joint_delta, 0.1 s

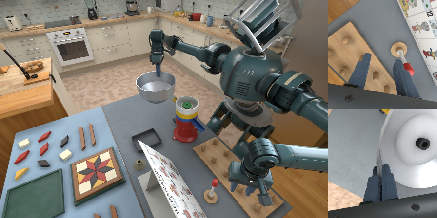R joints 101 71 -72 114 105 -109 -95, 380 -318 326, 6 6 -100, 61 79 8, 3. L joints 98 72 -94 108 -87 92 -100, 420 360 203, 1 -1 -100, 71 -71 1, 38. Torso joints 366. Base. Camera 751 469 779, -35 -69 -64, -88 47 -4

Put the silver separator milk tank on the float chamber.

R556462498537568491526498 L502500501500502503500500 T498 B500500500
